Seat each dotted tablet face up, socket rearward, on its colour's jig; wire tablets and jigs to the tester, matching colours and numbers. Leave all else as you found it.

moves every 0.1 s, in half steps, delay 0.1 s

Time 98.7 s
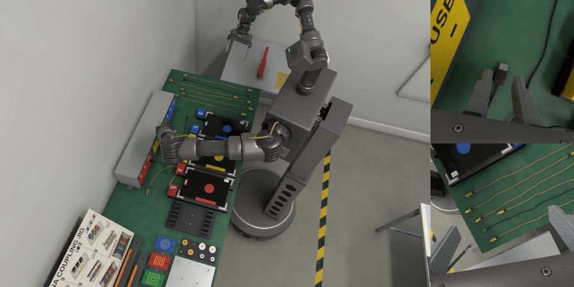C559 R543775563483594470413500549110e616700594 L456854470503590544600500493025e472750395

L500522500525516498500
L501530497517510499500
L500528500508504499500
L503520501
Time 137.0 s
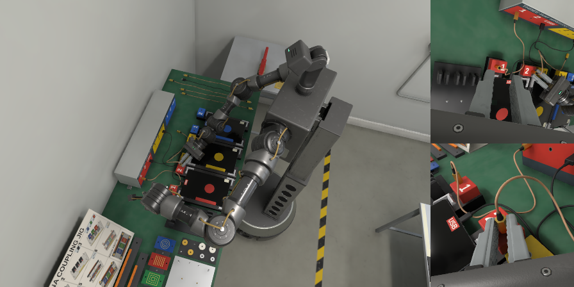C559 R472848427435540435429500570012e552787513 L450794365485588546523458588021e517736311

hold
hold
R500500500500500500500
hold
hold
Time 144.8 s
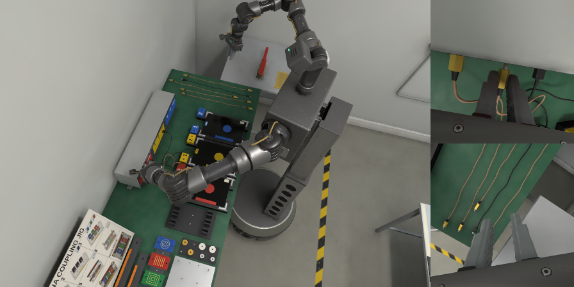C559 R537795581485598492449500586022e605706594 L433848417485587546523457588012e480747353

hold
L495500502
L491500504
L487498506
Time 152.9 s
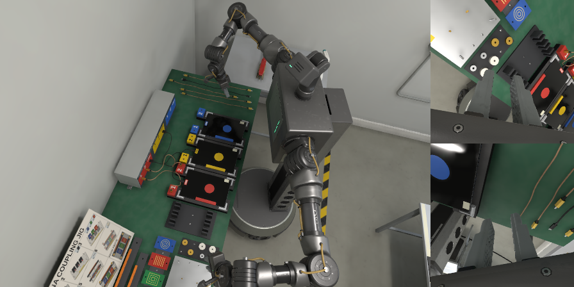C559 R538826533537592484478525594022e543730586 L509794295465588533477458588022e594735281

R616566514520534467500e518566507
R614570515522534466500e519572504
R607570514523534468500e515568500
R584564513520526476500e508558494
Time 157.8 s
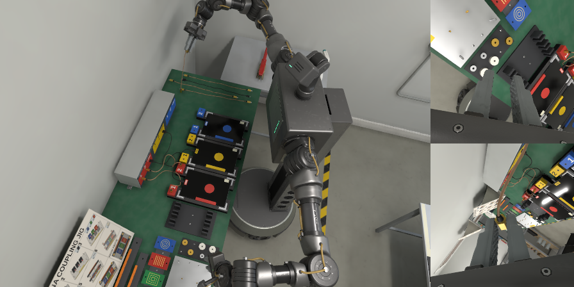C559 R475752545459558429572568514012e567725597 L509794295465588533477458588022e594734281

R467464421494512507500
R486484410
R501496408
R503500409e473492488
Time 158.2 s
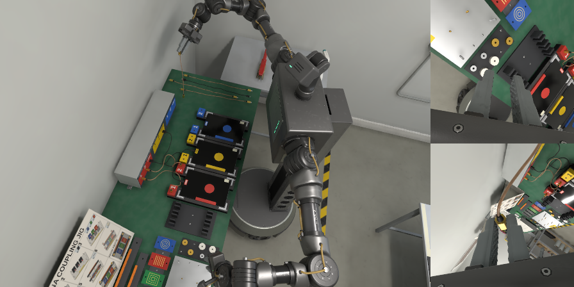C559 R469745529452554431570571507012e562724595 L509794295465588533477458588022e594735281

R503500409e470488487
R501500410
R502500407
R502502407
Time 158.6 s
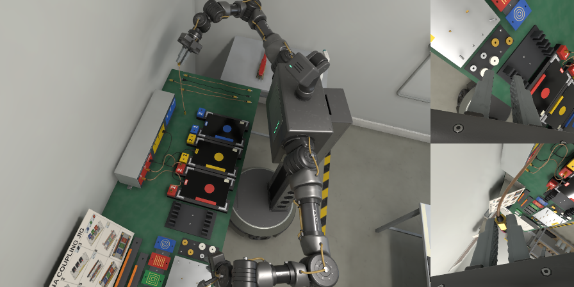C559 R469745510452554431570571507012e556722592 L509794295465588533477458588022e594735281

R503510409
R504526411
R504562421502498499500
R505596432505496496500e453526473
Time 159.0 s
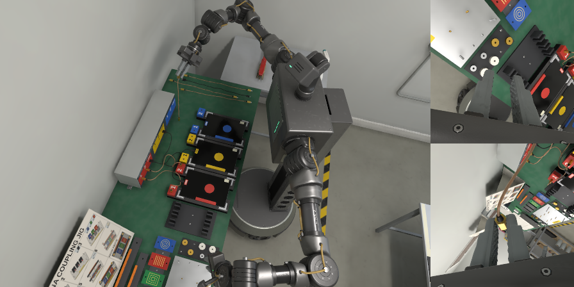C559 R470749492452554431570571507012e546722586 L509794295465588533477458588022e594735281

R506614434513490490500
R509614428519484485500
R511612421526478480500
R511608416530476478500
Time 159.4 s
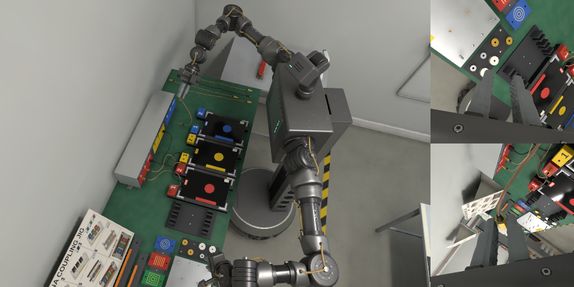C559 R472772477463564433575564520012e533727578 L509794296465588533477458588022e594735281

R513608416532472484500e408502392
R513604420532468494500e419504392
R511600427535460511500e430510391
R510596434535454524500e442514399
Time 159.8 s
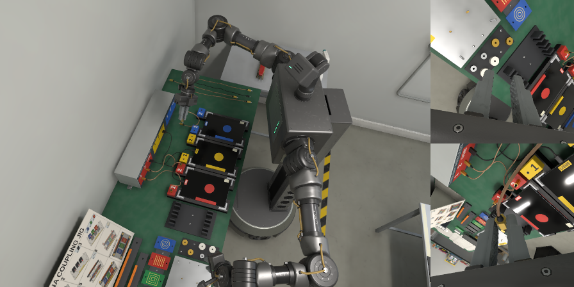C559 R474794460482581444572550549012e515728558 L509794295465588533477458588022e594735281

R509586446531452534500
R504568455528452542500
R504558461523452547500
R503548468519454548500
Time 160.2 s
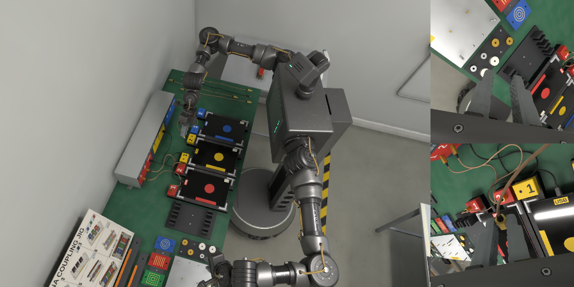C559 R475810449478587456537549579012e506732539 L509794295465588533477458588022e594734281

R503544472517454547500
R502542475517456547500e492526477
R502542475517456547500e495530478
R500540476516458545500e497534484
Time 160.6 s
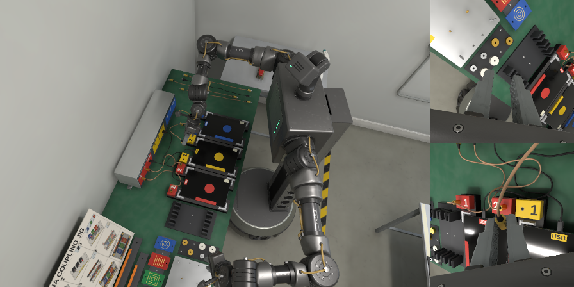C559 R476820443463582457493544590012e504737532 L509794295465588533477458588022e594734281

R501540478515460544500e500538489
R501540482514460542500e504542494
R500542485515462539500
R497544488513464538500
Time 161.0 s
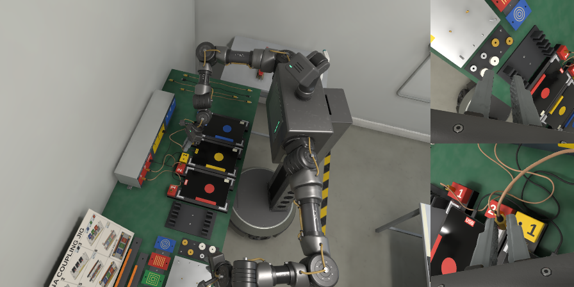C559 R476828439452574453456526586012e503744529 L509794295465588533477458588022e594735281

R498550495512464536500
R497554499511466535500e516558512
R496552502510474526500e520566511
R499550503506482519500
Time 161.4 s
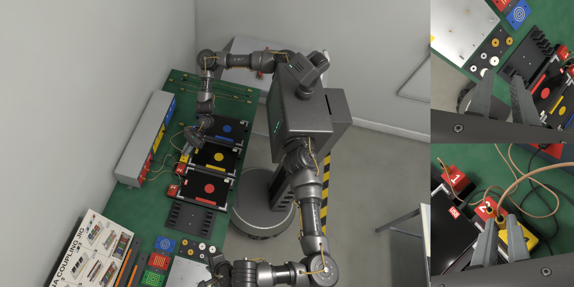C559 R475838437447566447433505574012e505754529 L509794295465588533477458588022e594734281

R499532503
hold
hold
hold
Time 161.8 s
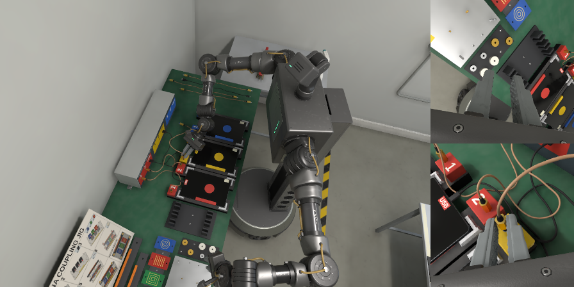C559 R475844438446564445429500571012e508762530 L509794295465588533477458588022e594735281

hold
hold
hold
hold
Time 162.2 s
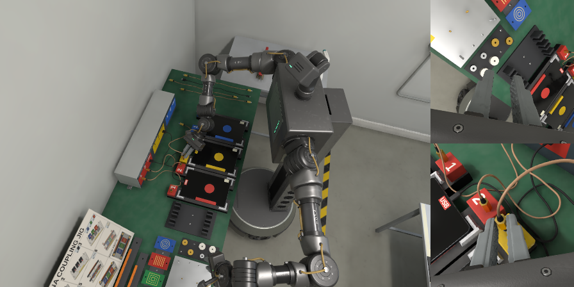C559 R475844438446564445429500571012e508762530 L509794295465588533477458588022e594735281

hold
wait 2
R501504502
R500510500
R500516500
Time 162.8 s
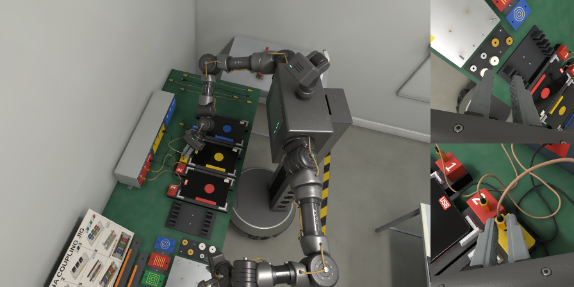C559 R475844438446564445429500571012e508762530 L509794295465588533477458588022e594735281

R500516500e509524500
R500520500e513530505
R501526502e515534504
R503530501
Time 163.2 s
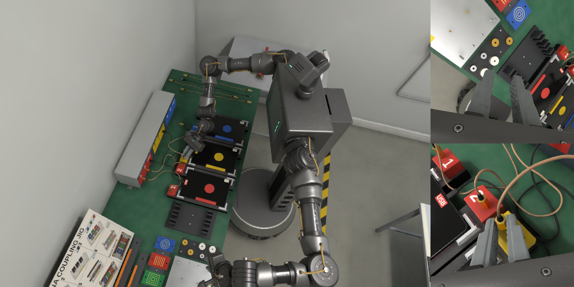C559 R475847438446564445429500571012e509766531 L509794295465588533477458588022e594734281

R503534501
hold
R503524501
R503514501505498496500
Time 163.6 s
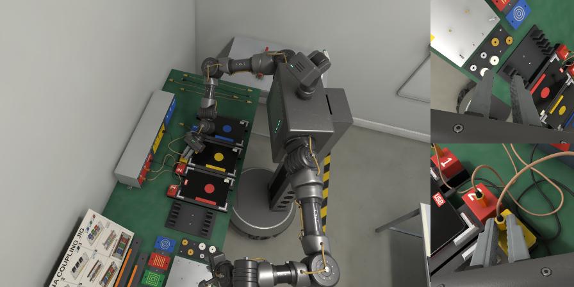C559 R475848438444562445429500571012e511769531 L510794295464587533477458588022e594734281

R503504501
R503502501
hold
hold
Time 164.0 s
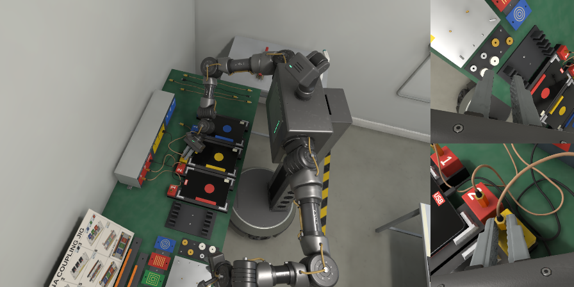C559 R475848438446563445429500570012e511769531 L509794295465588533477458588022e594735281

R503502501502500499510
hold
hold
hold
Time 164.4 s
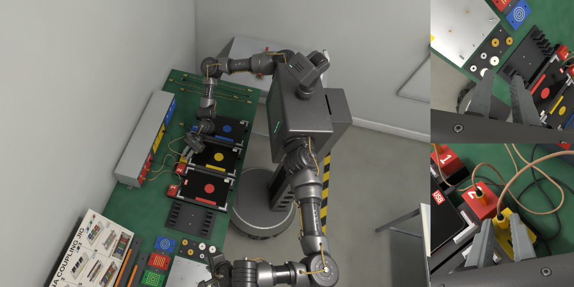C559 R475849438446564445429500570022e511769531 L509794295465588533477458588022e594734281

R502494504
R514480516
R524464535500504496500
R521452567501518482500
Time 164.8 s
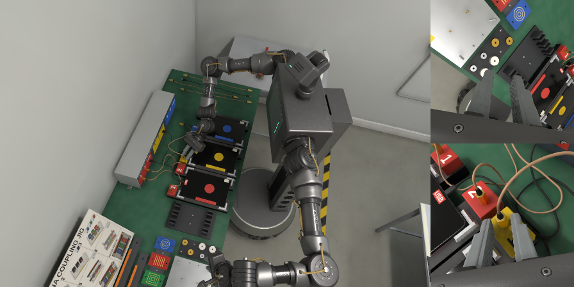C559 R476847439446564446429500570022e511767533 L509794295465588533477458588022e594734281

R509452594503534468500e498428560
R494468610505546458500e495424544
R484488612506552456500e495434528
R477504615507558457500e496448515
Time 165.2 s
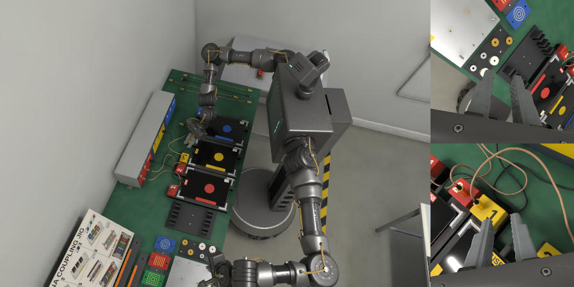C559 R478838456449575457445510583022e511755544 L509794295465588533477458588022e594735281

R476514618510560458500e495458509
R476522618512562462500e494468501
R475526616513564466500e494484492
R475534612516566471500e493500484
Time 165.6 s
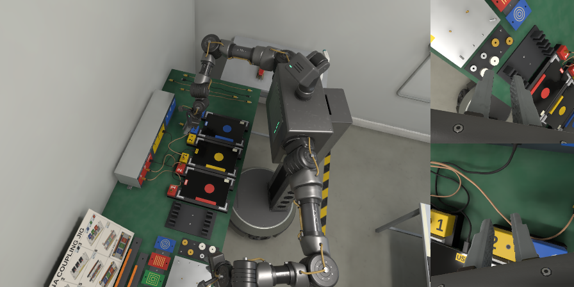C559 R474840479460589480487515598022e510747547 L509794295465588533477458588022e594735281

R477540605517564475500e491506480
R482546582515552480500
R487544558512538488500
R493530534508522494500
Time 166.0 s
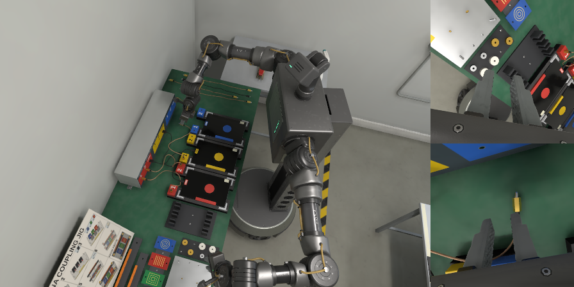C559 R469848499473596504530504595022e509748544 L509794295465588533477458588022e594735281

hold
hold
hold
hold
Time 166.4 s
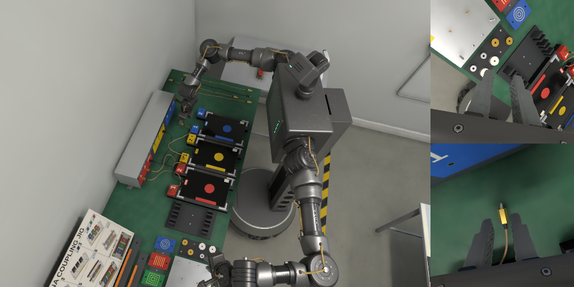C559 R468852503476597510539500592022e508750541 L509794295465588533477458588022e594735281

R500522500
R502542499
R502552499
R499544498
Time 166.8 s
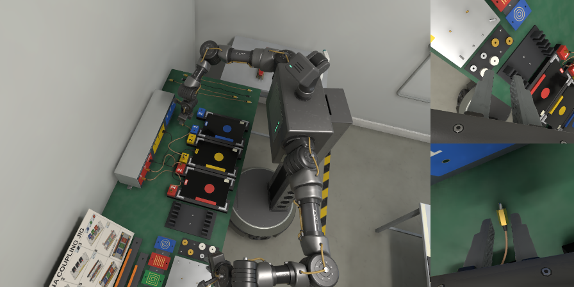C559 R468856503476597510539500592022e509753540 L509794295465588533477458588022e594735281

R500526500
hold
hold
R502500499501500502478
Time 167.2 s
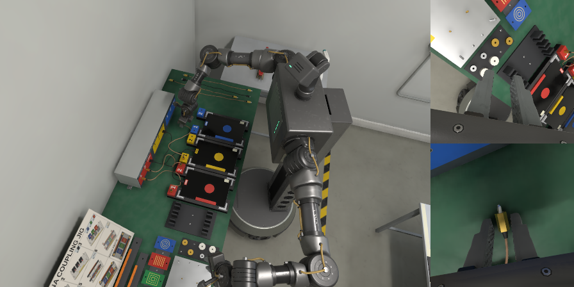C559 R468862503476597510539500592022e509757539 L509794295465588533477458588022e594735281

hold
R500500500500500500500
hold
hold
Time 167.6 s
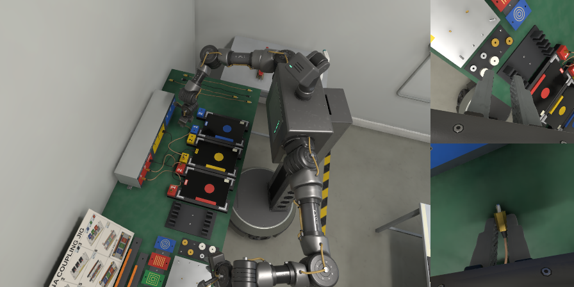C559 R468862503476596510539500592013e509757539 L509794295465588533477458588022e594735281

hold
R499476498
R499448492498500501500
R490420472493498503500
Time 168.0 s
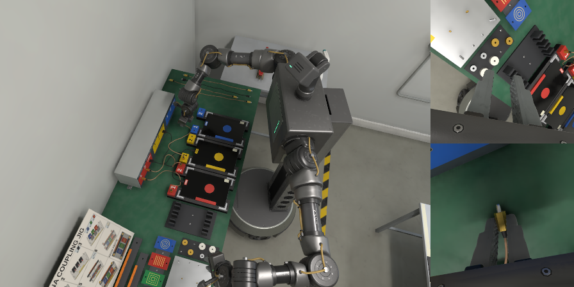C559 R468860503476597510539500592012e509756539 L509794295465588533477458588022e594735281

R483410446486496504500
R472416418481494506500e486450489
R466434399478492505500
R460456384475490507500
